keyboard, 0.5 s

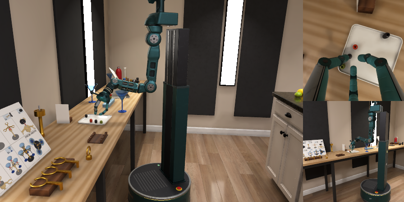R -377 517 1621, -39 91 -14, 28 26 92, 28, tips 0 -22 152, 19 11 152, -20 11 152. Base. Camera 593, 0 25 97, 100 -1 0

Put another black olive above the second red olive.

> a1 f3 s10 q1
